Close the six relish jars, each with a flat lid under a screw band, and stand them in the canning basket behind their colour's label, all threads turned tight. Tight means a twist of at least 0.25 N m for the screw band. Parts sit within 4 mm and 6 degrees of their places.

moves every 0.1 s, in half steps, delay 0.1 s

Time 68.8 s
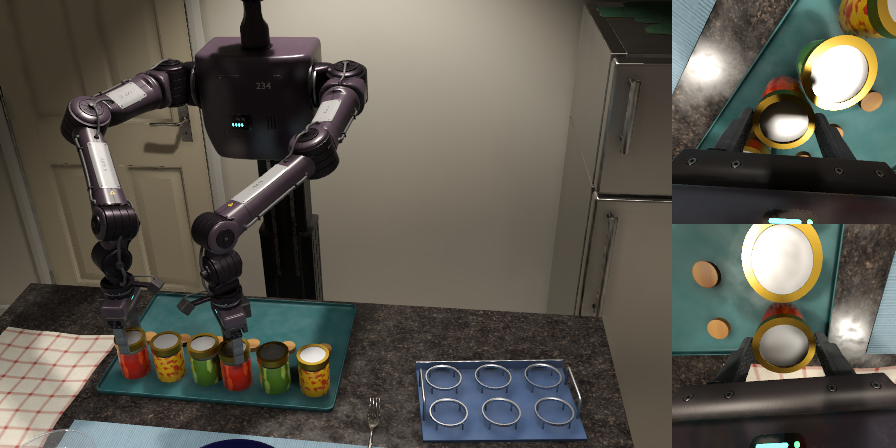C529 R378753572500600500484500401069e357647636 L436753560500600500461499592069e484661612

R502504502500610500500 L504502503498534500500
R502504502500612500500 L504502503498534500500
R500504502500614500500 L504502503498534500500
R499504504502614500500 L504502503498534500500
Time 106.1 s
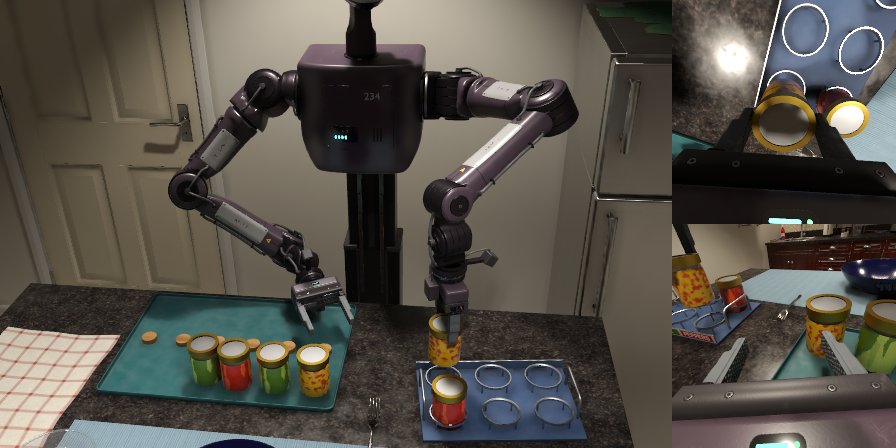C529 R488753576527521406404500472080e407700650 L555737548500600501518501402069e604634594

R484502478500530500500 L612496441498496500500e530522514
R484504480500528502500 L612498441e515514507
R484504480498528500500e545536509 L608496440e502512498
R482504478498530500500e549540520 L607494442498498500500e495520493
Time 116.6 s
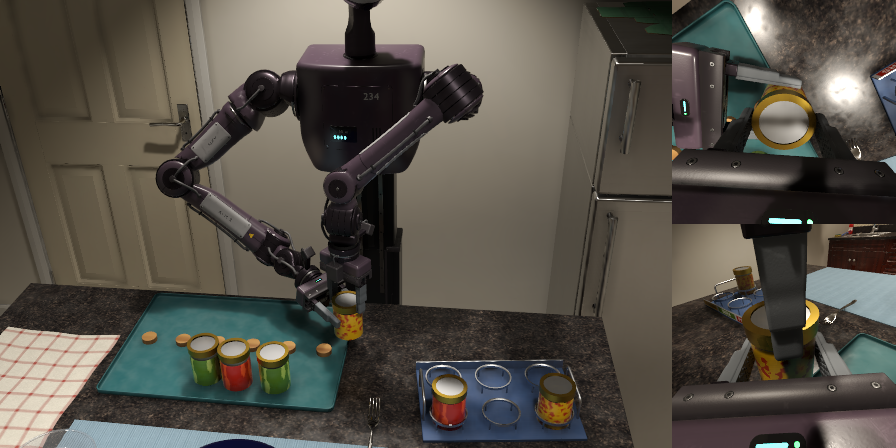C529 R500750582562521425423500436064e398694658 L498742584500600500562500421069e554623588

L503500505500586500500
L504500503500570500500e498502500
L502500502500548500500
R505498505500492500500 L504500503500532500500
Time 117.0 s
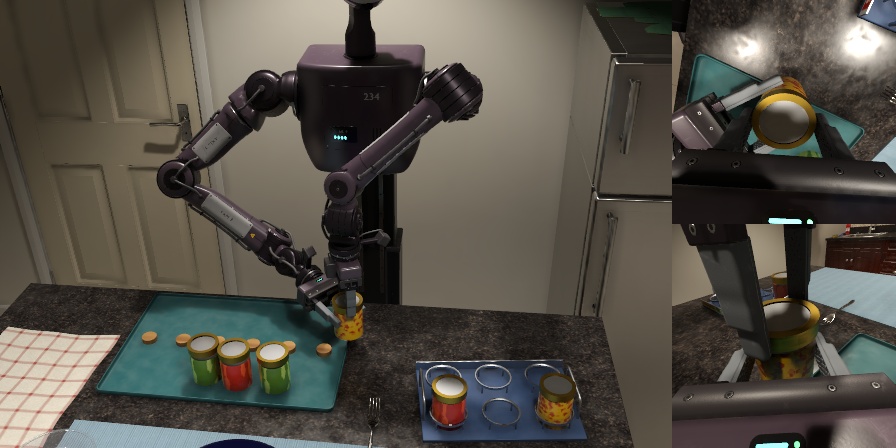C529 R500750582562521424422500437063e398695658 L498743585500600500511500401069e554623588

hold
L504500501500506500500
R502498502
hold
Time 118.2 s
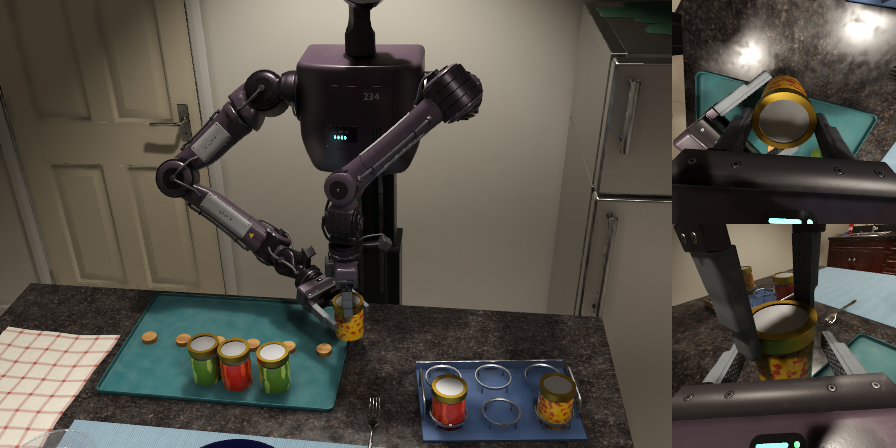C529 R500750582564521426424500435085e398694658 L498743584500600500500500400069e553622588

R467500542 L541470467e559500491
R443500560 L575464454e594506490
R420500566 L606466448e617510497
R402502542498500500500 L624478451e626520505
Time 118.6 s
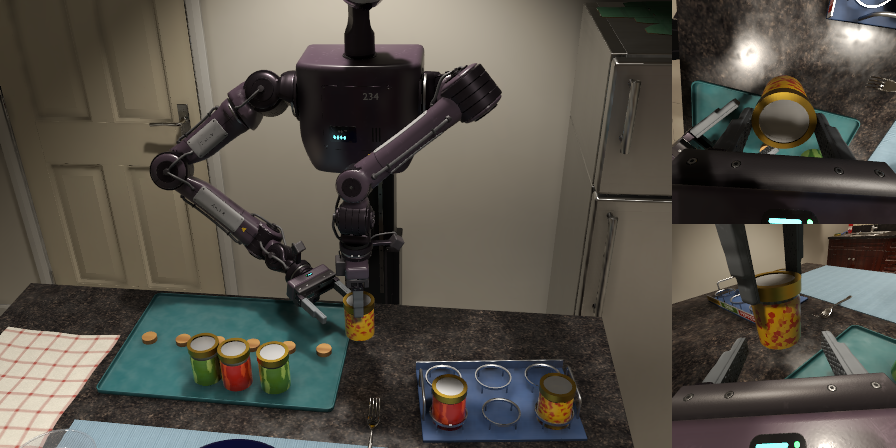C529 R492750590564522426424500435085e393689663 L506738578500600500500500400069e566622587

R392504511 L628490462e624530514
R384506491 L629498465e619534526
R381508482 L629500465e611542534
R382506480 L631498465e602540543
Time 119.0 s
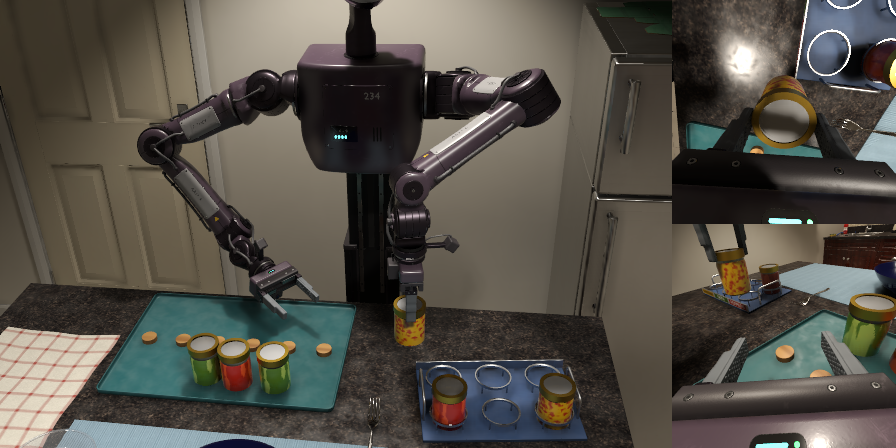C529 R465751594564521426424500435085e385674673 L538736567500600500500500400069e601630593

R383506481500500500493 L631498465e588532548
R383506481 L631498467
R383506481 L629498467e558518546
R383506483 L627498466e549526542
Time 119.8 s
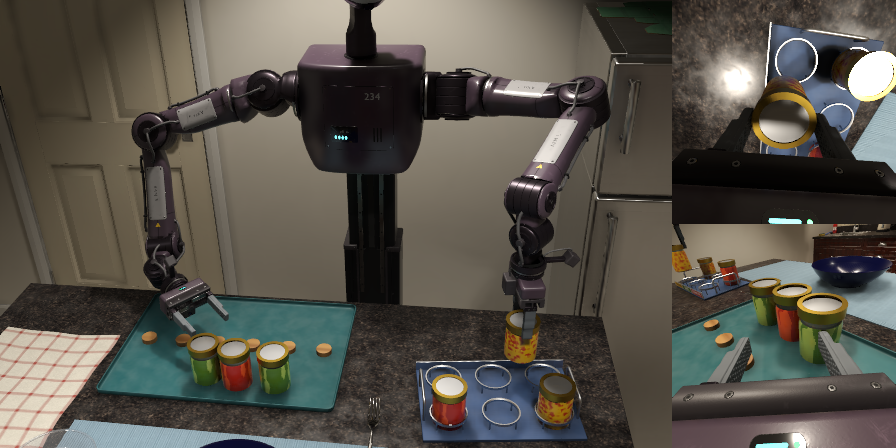C529 R415754583564521426424500435078e384673672 L593737551500600501501501400069e626639612

R477502463 L539496489
R492500480 L519496496
hold
hold
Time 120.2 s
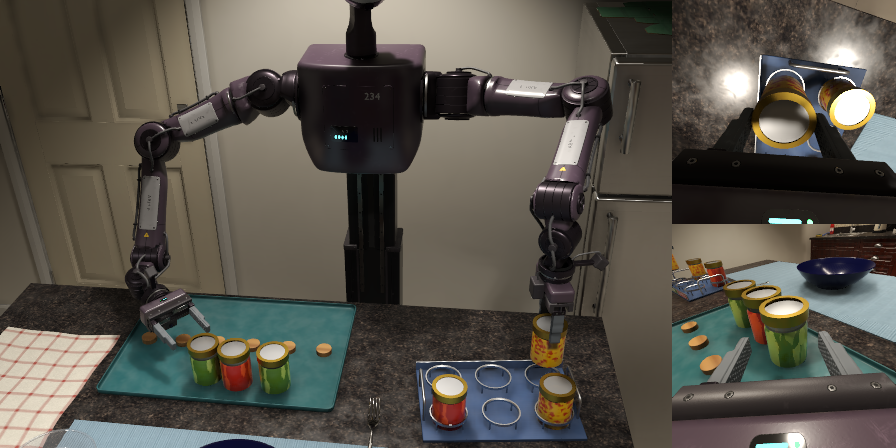C529 R410755576564521426424500435078e385675670 L600737549500600500501500400069e626639613

hold
hold
hold
L498496502
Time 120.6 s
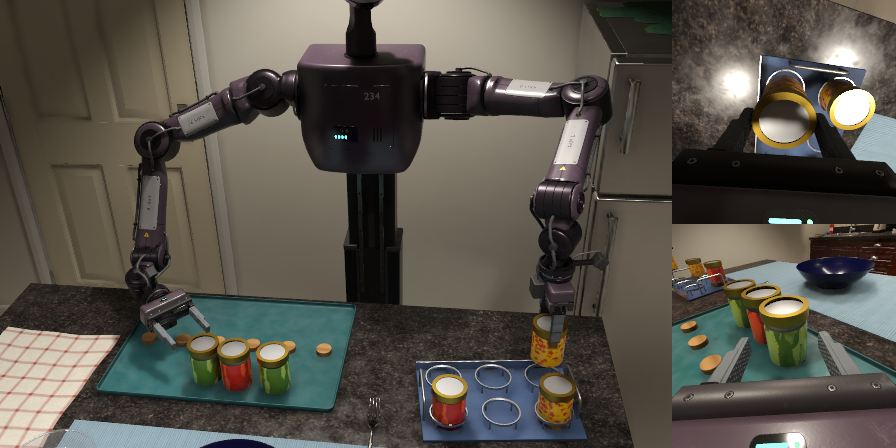C529 R410755576564521426424500435078e385675670 L600737549500600500501500400069e626639613

L498496502
hold
hold
R511512488 L500516502
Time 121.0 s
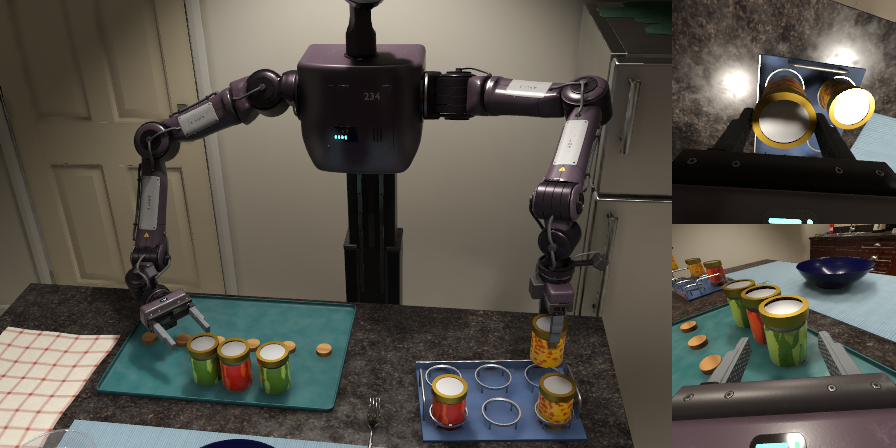C529 R410755576564521426424500435078e385675670 L600737549500600500501500400069e626639612

R524526474 L498538502
R531530465 L498550500e491526484
R532524464 L500548500e489526484
R531516465 L502542502
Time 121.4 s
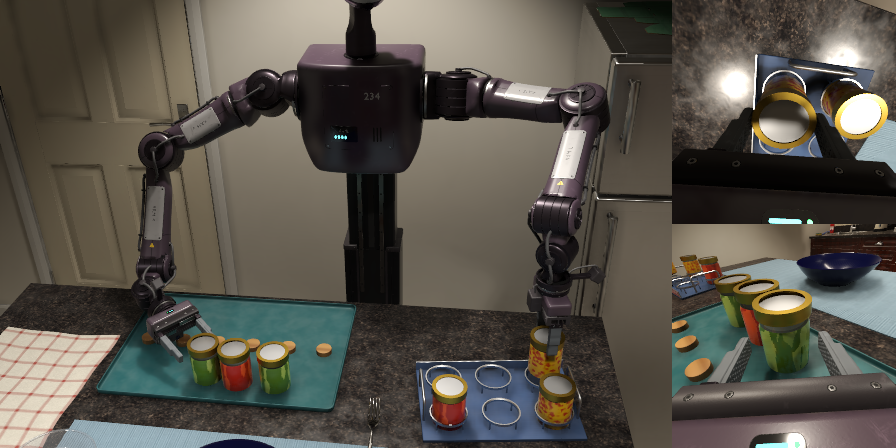C529 R415761570564521426424500435078e388680666 L599746548500600500501500400069e625642610

R526508473 L499532504
R518502481 L499522504
R513500488 L499514504
L499504504
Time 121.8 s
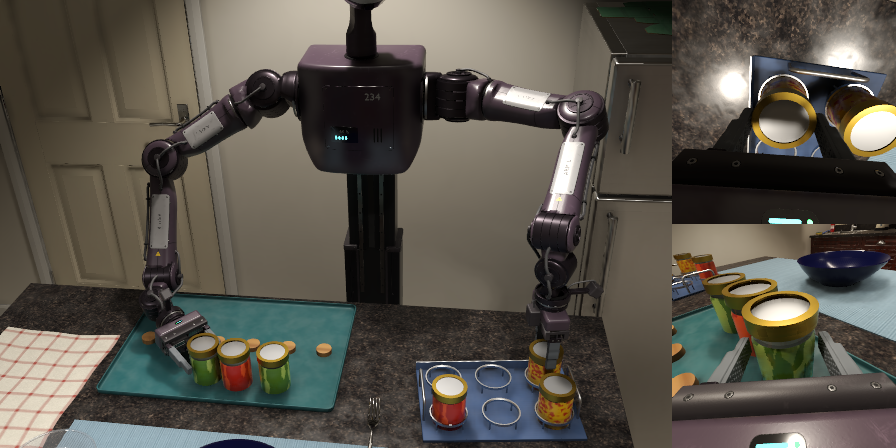C529 R421762563564521426424500435078e390684661 L600754548500600500501500400069e623646608

R502500500 L499500504
hold
hold
L500496502500500500500
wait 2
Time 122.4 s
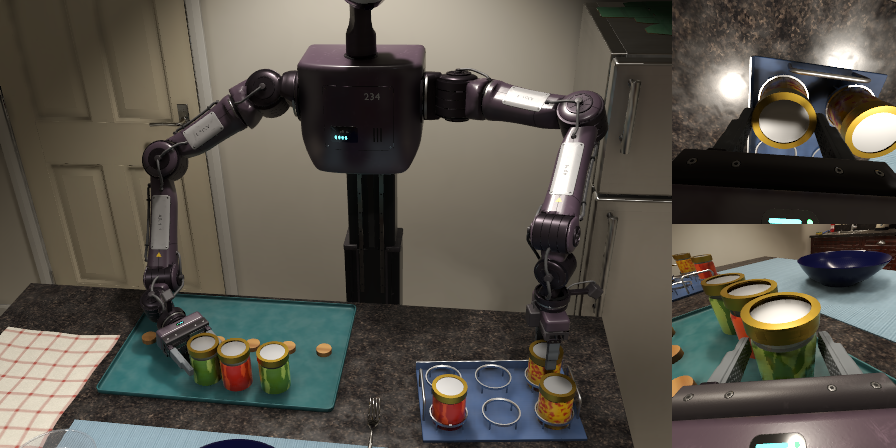C529 R421763563564521426424500435078e391684661 L600754548500600500501500400069e623646608

hold
R499498504500500500473 L500498502500500500513
hold
hold
hold
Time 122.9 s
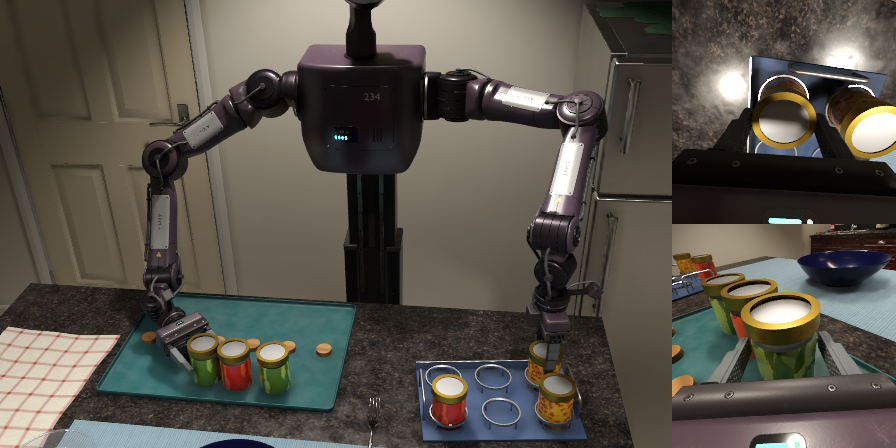C529 R421763563564521426424500435074e391684661 L600754548500600500501500400069e623646608

hold
hold
hold
R491488513 L497482505
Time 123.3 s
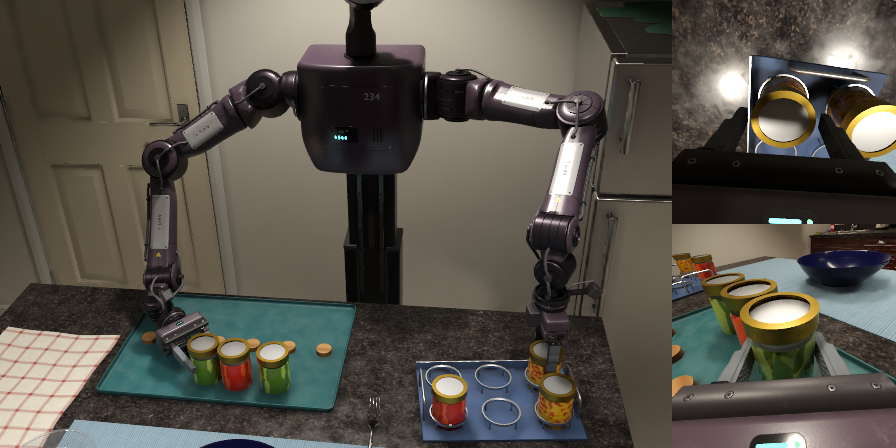C529 R421763563564521426424500435063e391684661 L599754548500600500501500400082e623646608

R480476527 L490462508500498500500
R464462548 L462452517500476500500
R455456564 L429452529498446500500
R490462559 L411464537498422500500
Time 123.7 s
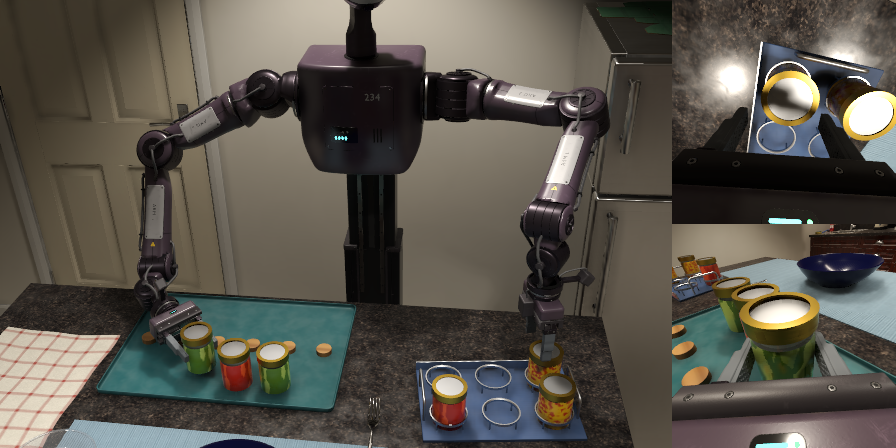C529 R415758571563522426424500435063e387679665 L593746550500600500514500401082e625644610

R545472542 L405480538500408500500
R583484523 L403492536502404500500e474502468
R596490511 L405494534500402502500e470500467
R599492505 L407492535500402500500
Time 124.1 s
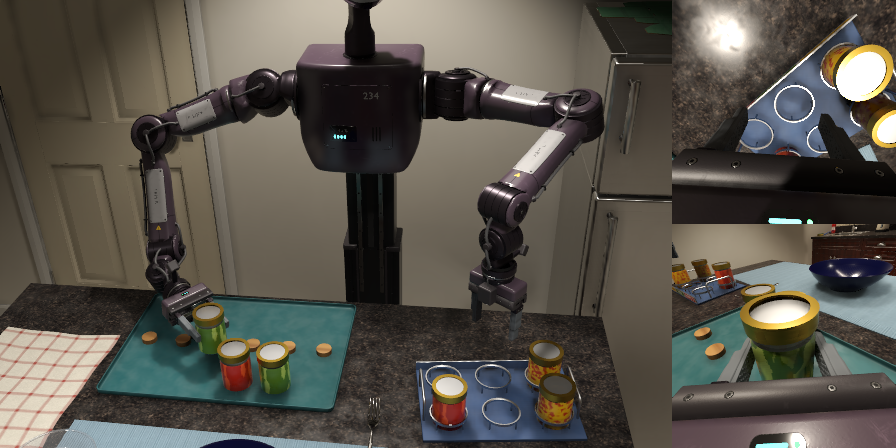C529 R428753578563521426424500435063e384671672 L569742559500600500580500440082e620644605

R598492509 L407488538500402500500
R596490509 L405484538500402502500
R596494511 L405484538500402500500
R596494509 L405484538500402500500e437508457
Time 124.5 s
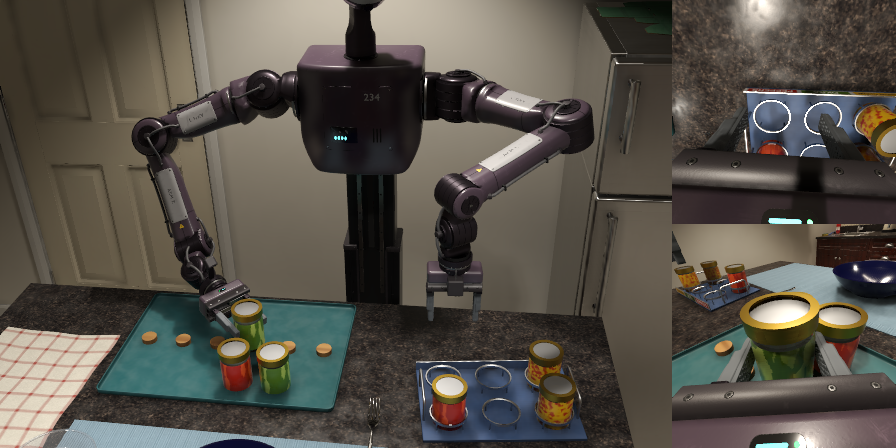C529 R447752580563521426424500435063e384672671 L551739566500600500600500501082e614646599

R596494507e513526476 L405486536500400500500e433504458
R596492507e516526471 L405484536500400500500
R596490507e508514481 L403484536500402502500e422500462
R596494509e522540474 L405486538500402502500e413472466
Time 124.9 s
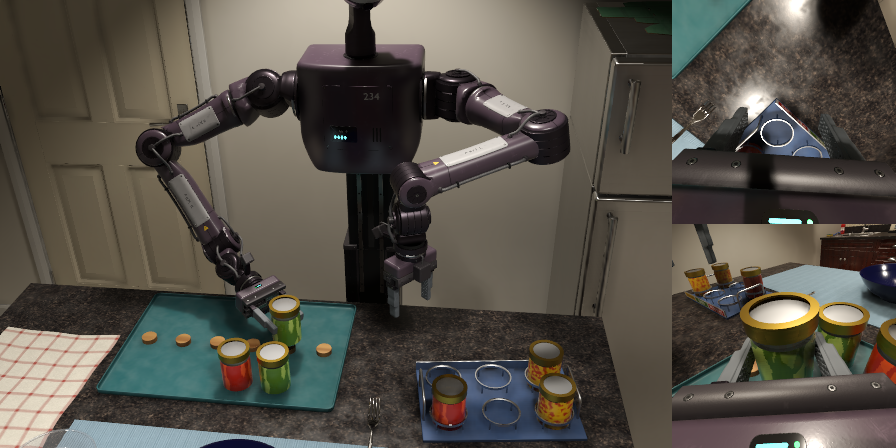C529 R467751581563521426424500435063e387678667 L529736574500600500573500569082e600647590

R596494507 L405482538500402500500e400452472
R594494509 L409482537500402500500e400446482
R588492507 L416484532500398500500e404440493
R580494508 L429488529500404500500e417466498
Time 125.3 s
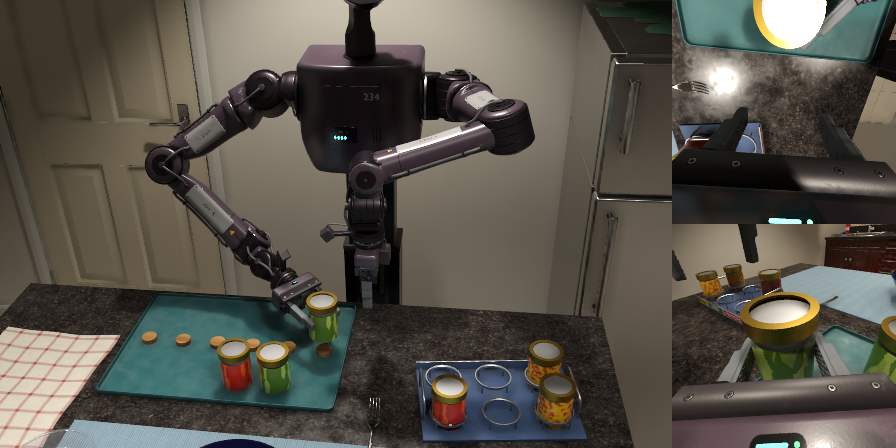C529 R490750582563521426424500435063e394689660 L506732582500600500497500600082e574635584

R562494506 L449490520500428502500e445492499
R542494504 L468494516500454502500e467498500
R522496502 L488496508500478502500e485494501
Le496498501
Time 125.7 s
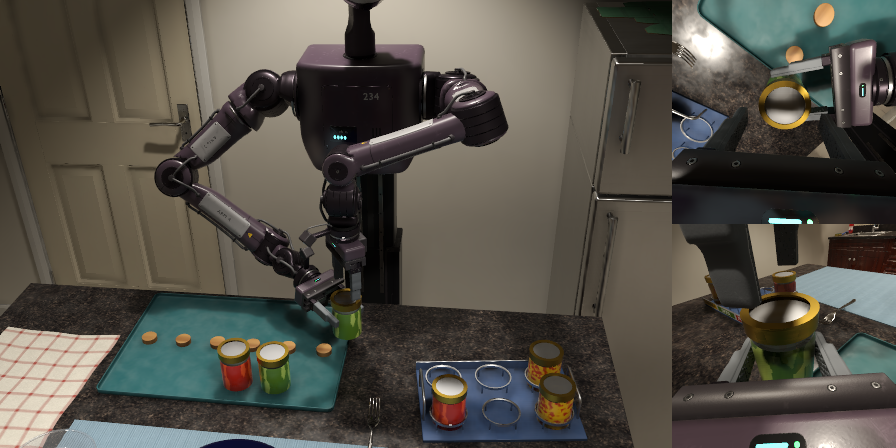C529 R500750583564521426424500435063e398693657 L498731585500600500459500591082e565633584

L502498502
hold
R502496502
hold
L506500501
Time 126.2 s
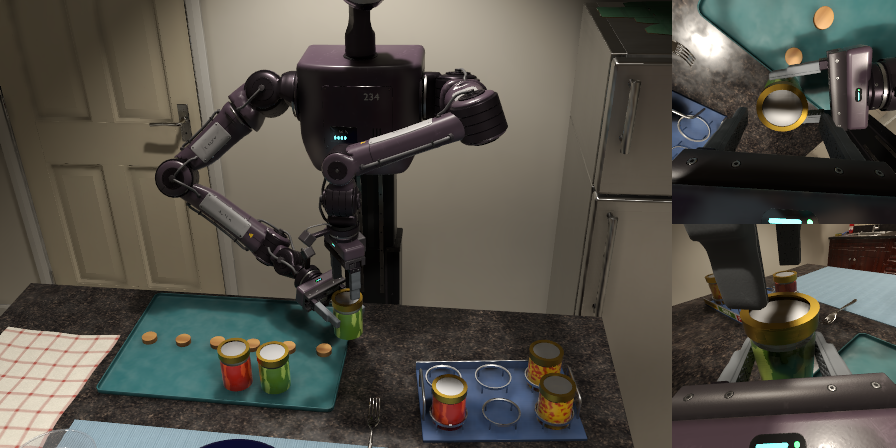C529 R500750583564521426424500435063e398693657 L497731585500600500459500591082e566633584

L508500502
hold
hold
L502498502
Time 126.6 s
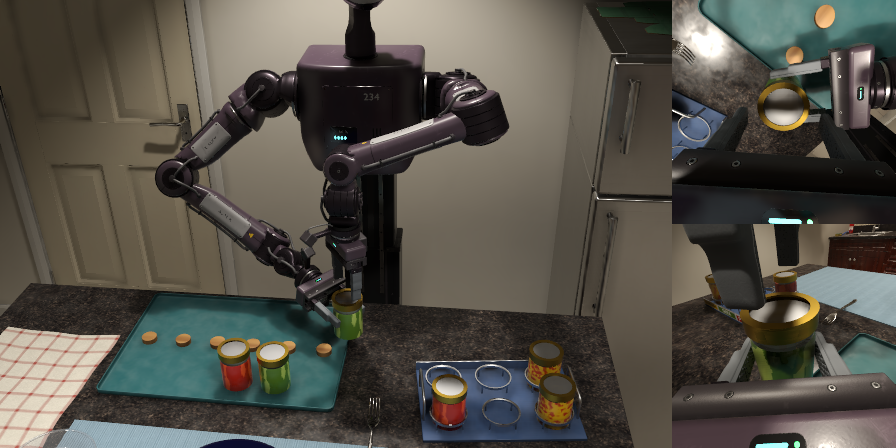C529 R500750583564521426424500435063e398693657 L498731585500600500459500591082e566633584

hold
L502510502
L502528500
L502536500
L502534500
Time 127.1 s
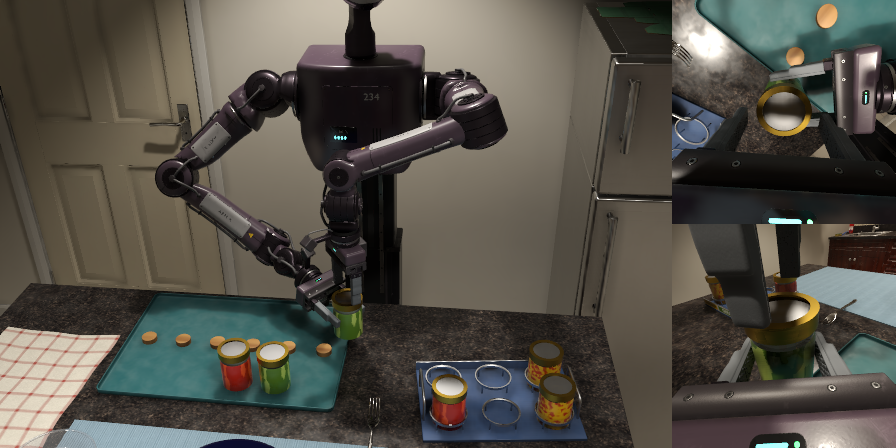C529 R500750583564521426424500435063e398693657 L498736585500600500459500591082e565636583

L502526500
L502518502
L501510504
hold
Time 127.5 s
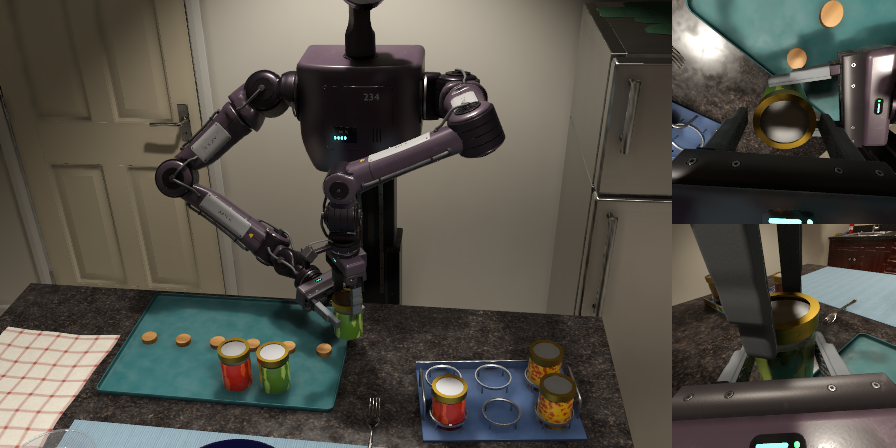C529 R500750583564521426424500435063e398693657 L498741584500600500459500591082e564639583

L504500503
L504498503500500500474
hold
hold
hold
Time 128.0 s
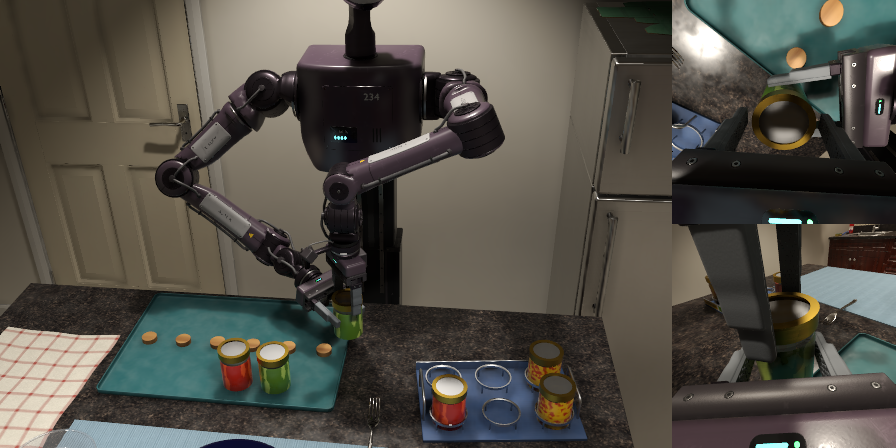C529 R500750583564521426424500435063e398693657 L498741585500600500459500591070e564639583

hold
hold
L502500500500508500500
L502500500500534500500
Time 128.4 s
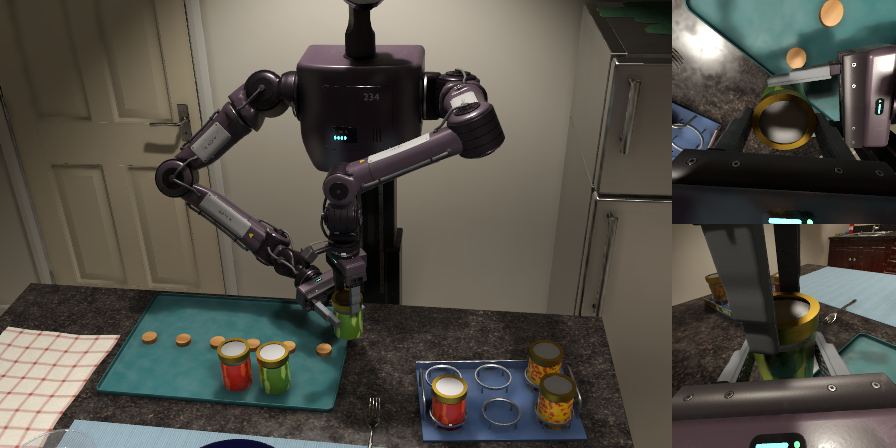C529 R500750583564521426424500435063e398693657 L498741585500600500462500592069e564639583

L502500502500564500500e487480504
L502500502500588500500
L502498502500600500500
L504500503500604500500e484470507
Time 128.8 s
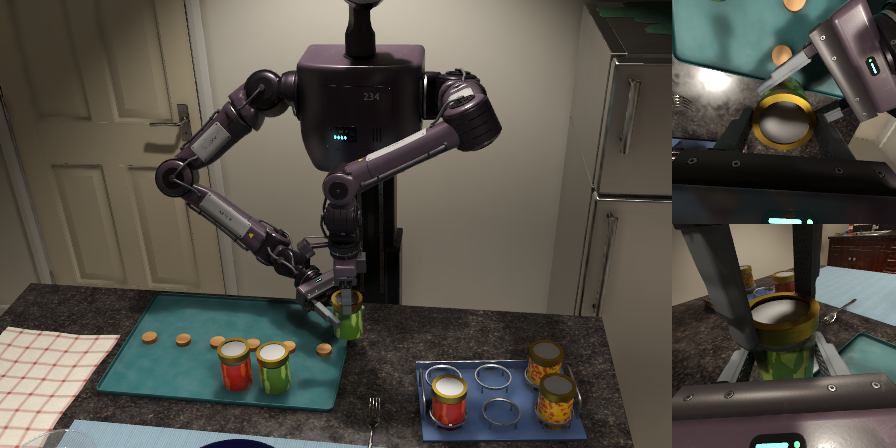C529 R500750582563521426424500435063e398693657 L498741585500600500522500598069e562634584

L504500503500606500500
L502500502500606500500
R502496502498500500500 L502500502500608500500e482470511
L502500500500608500500
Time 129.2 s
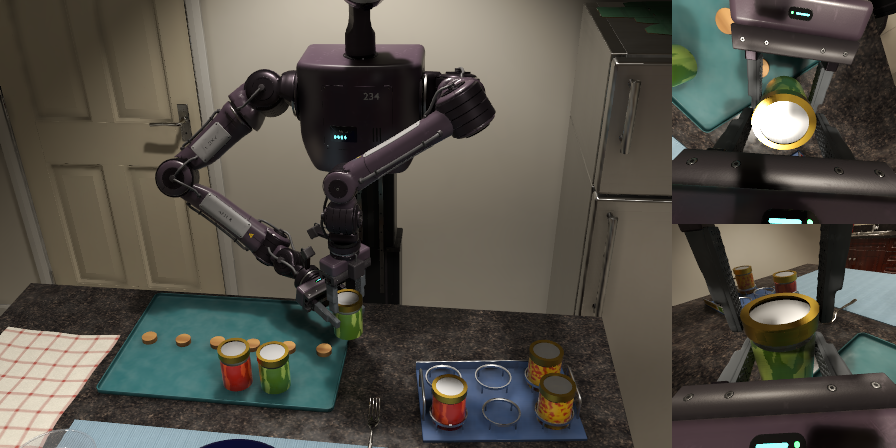C529 R500750583564521426424500435063e398693657 L498741585500600500586500551069e558627586

L502498500500606500500
L504500503500606500500e477472514
L504500503500606500500e482480511
L504500503500604500500e489490506
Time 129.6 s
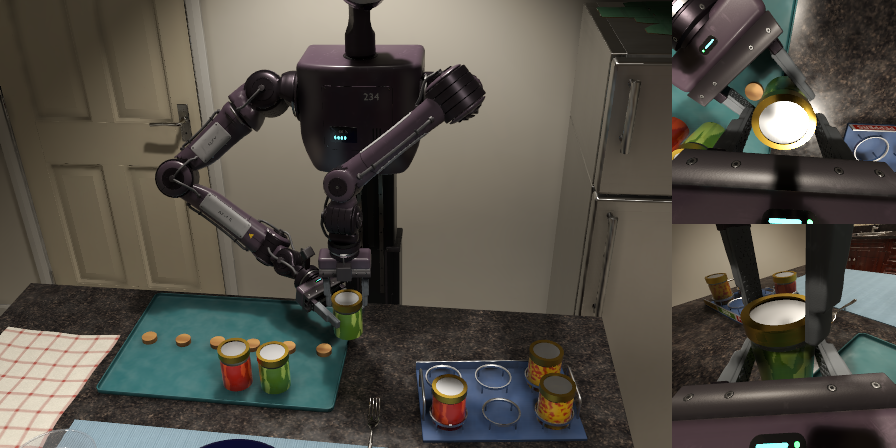C529 R500750583564521426424500435063e398694657 L498741585500600500596500473069e554622589

L504500501500606500500e498500500
L504500501500606500500e498502500
L502500500500606500500e498502500
L502500502500606500500e498504500
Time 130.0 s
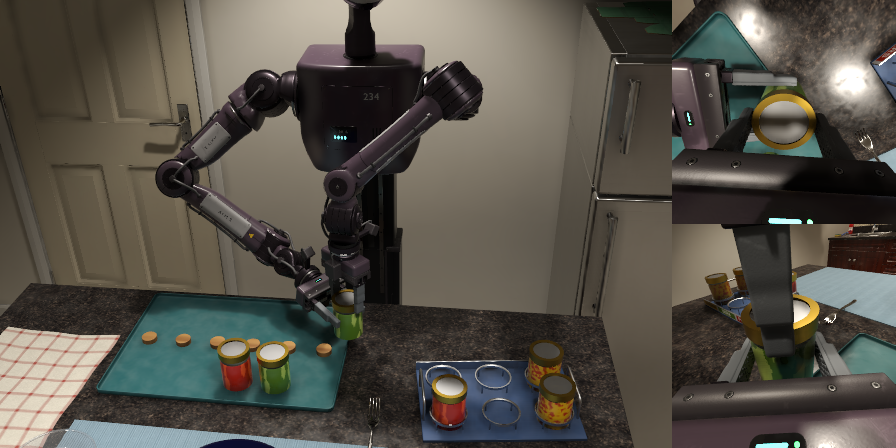C529 R500750582564521426424500435063e398693657 L498742585500600500556500417069e553621589

L502500502500606500500e500504498
L504500503500606500500e500502498
L504500501500606500500e500504498
L504500501500606500500e496500501
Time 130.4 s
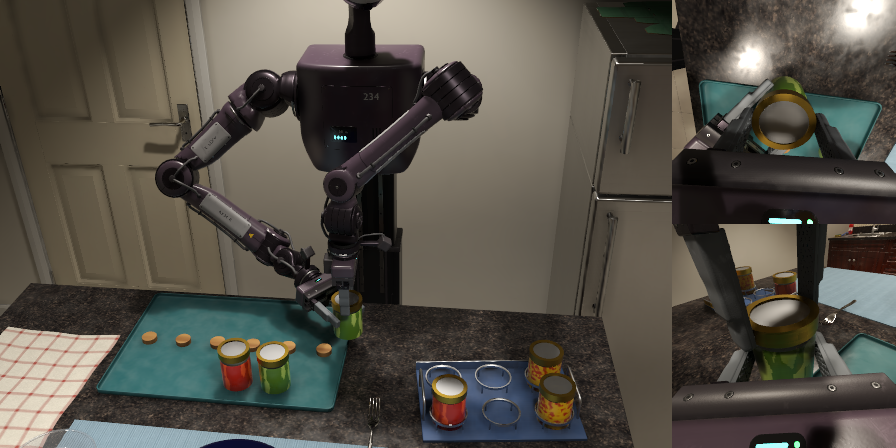C529 R500750583564521426424500435063e398693657 L498742585500600500468500405069e553621589

L502500500500606500500e498502500
L502500502500606500500e498500500
L502500502500604500500e498500500
L504500503500588500500
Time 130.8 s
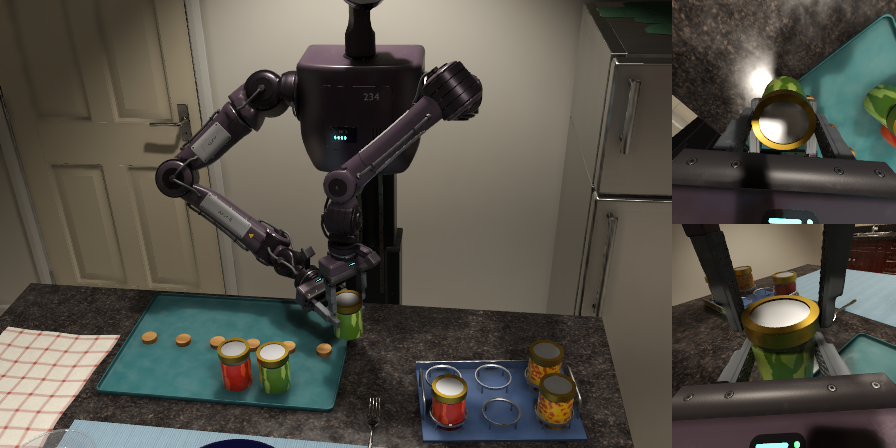C529 R500750582564521426424500435063e398693657 L498742585500600500410500457069e553621589

L504500501500566500500
L504498501500544500500
L502498502500526500510
L502500502500512500508
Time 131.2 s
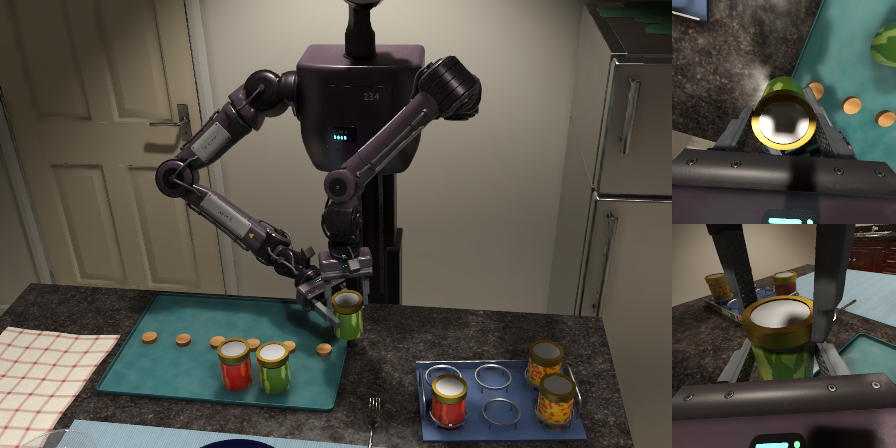C529 R500750583564521426424500435063e398693657 L498742585500600500400500492069e551619590

hold
hold
hold
hold
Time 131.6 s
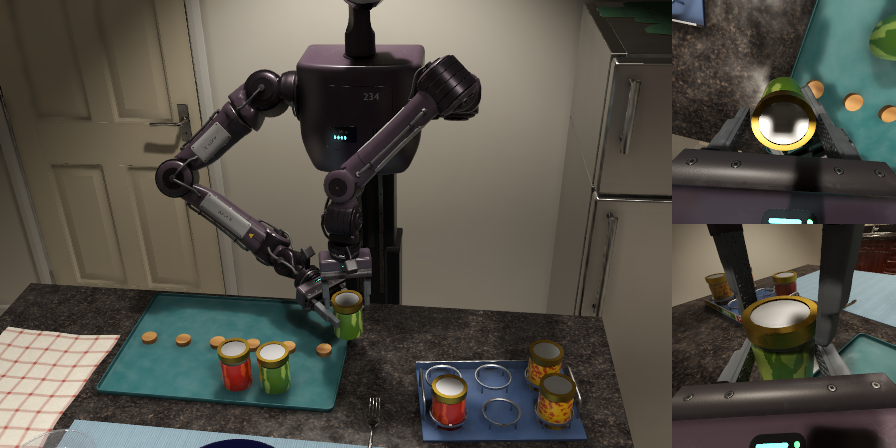C529 R500750583564521426424500435063e398693657 L498742584500600500400500494077e551619590

L502498502500494500500
L502498502500466500500
L504498503498434502500
L504498503498410502500
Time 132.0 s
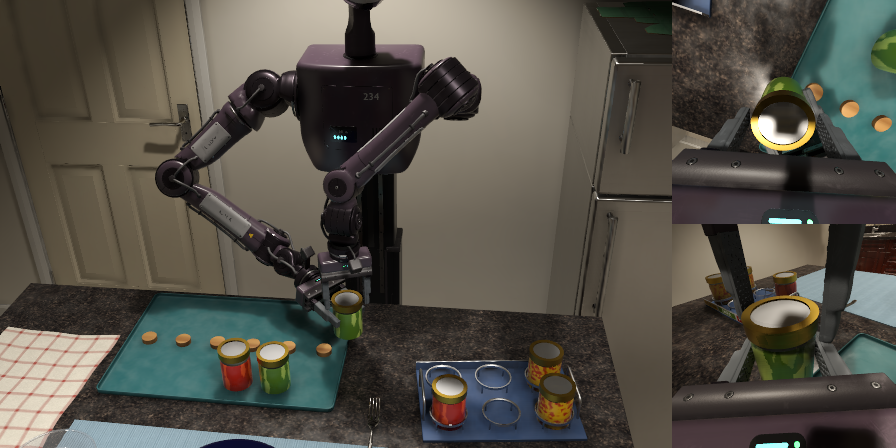C529 R500750583564521426424500435063e398693657 L498742584500600500405500468077e553621589

L504500503500398500500
L502500500500394500500
L502498502500394500500
L502498502500394500500
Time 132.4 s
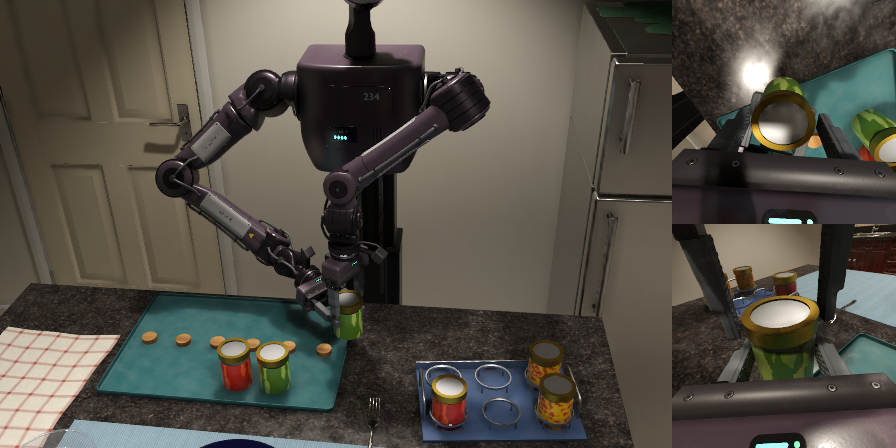C529 R500750583564521426424500435063e398693657 L498742584500600500456500410077e558628586

L504498503500392500500
L504500503498392500500e512528492
L504500503498404500500
L502498502500442500500
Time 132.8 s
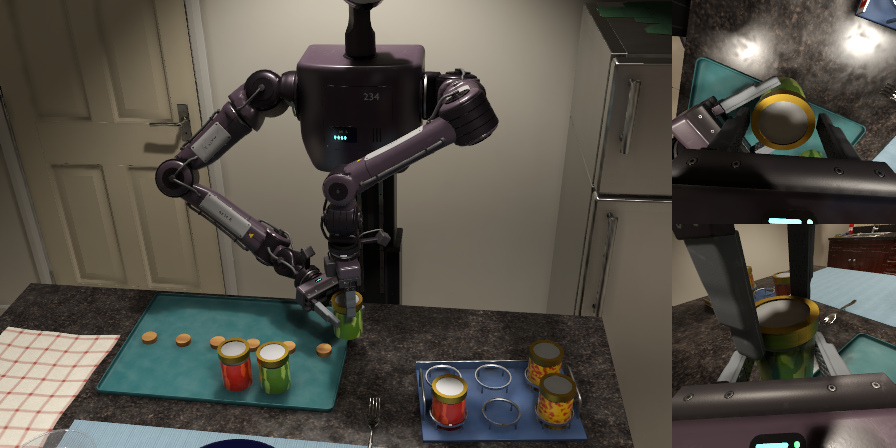C529 R500750583564521426424500435063e398693657 L498742584500600500533500406077e561634584

L502498502
hold
hold
L502498502498456500500
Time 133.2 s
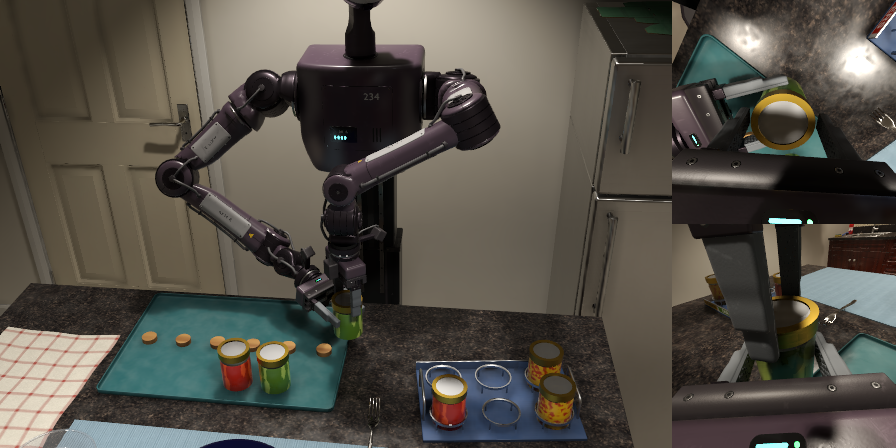C529 R500750583564521426424500435063e398693657 L498742584500600500541500409077e562635584

L502498502498410500500
L502500502500394502500
L504500503500392502500
L504498503500392500500e507524497
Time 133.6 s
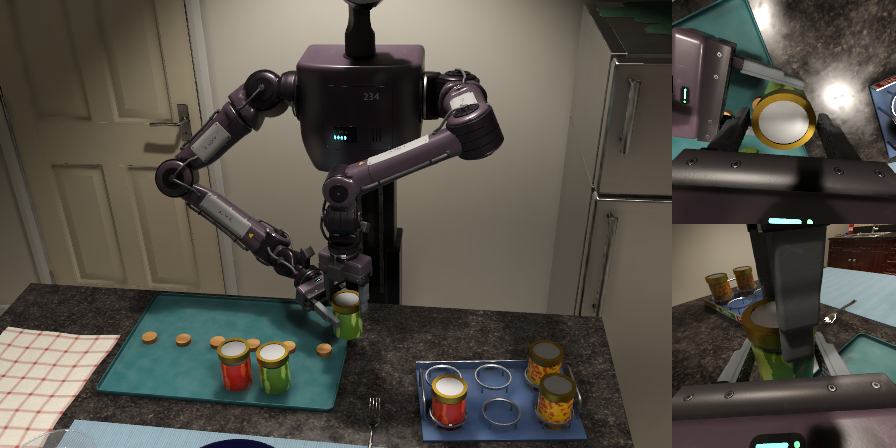C529 R500750583564521426424500435063e398693657 L498742584500600500592500461077e565642583

L502498502500398500500
L502498502498422500500e500512500
L502500502500450500500e496494501
L502498502500476500500
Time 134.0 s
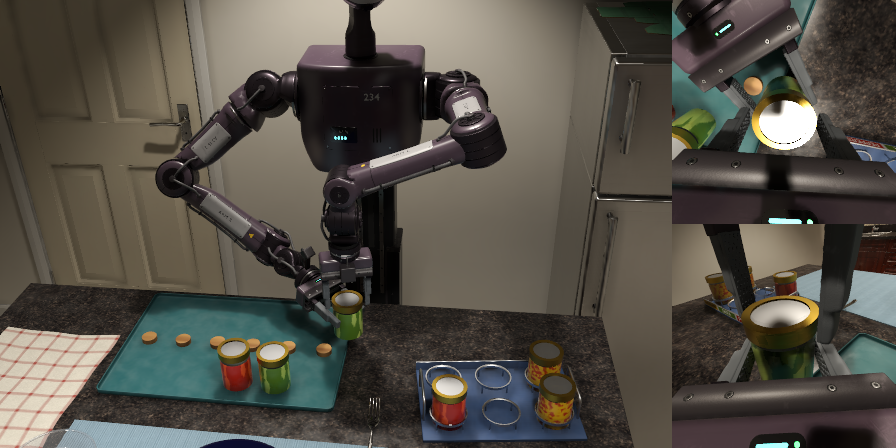C529 R500750583564521426424500435063e398694657 L498742585500600500599500516077e566644582

hold
hold
L504498503500502500479
hold
L502498502500500500500
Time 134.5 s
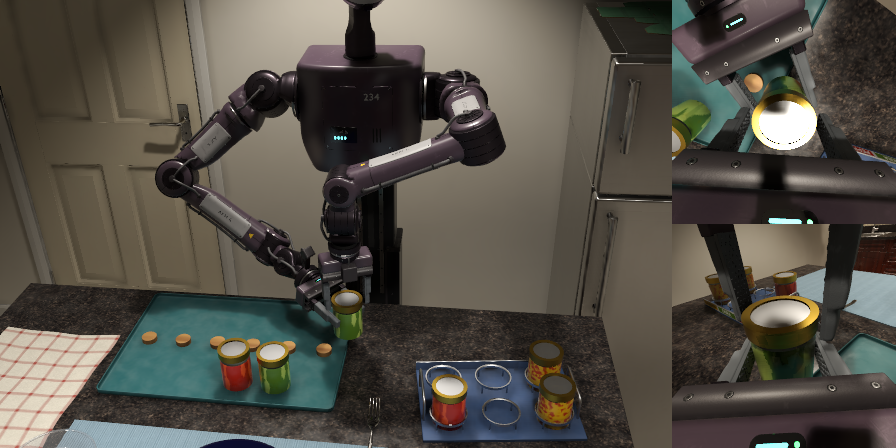C529 R500750583564521426424500435063e398694657 L498742585500600500598500522077e565643582

hold
hold
L504500503
L504500503500506500500
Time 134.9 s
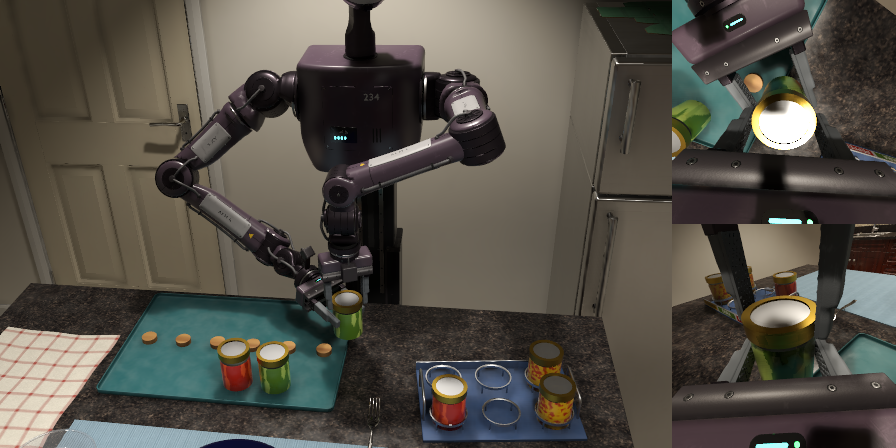C529 R500750583564521426424500435063e398694657 L498742584500600500598500522069e565643582

L504500503500532500500
L502500502500562500500e489480502
L502500502500586500500
L502500502500602500500
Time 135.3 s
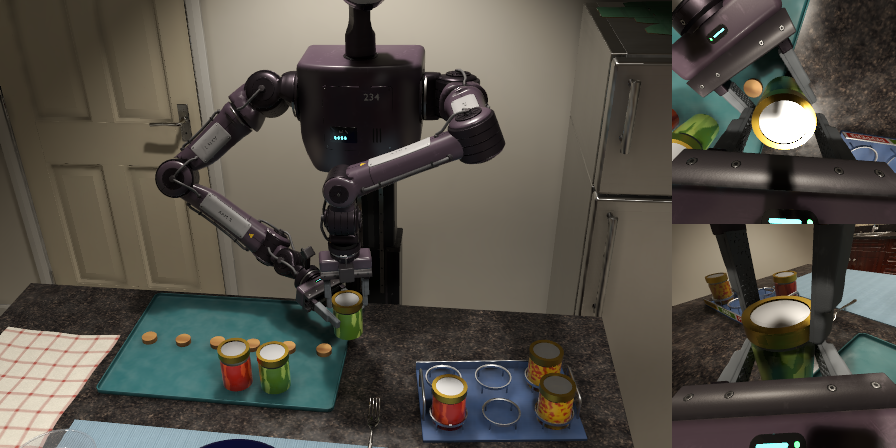C529 R500750583564521426424500435063e398693657 L498742584500600500599500489069e563639583

L504500503500606500500
L504500503500606500500e484468507
L504500503500608500500
L502498502500608500500
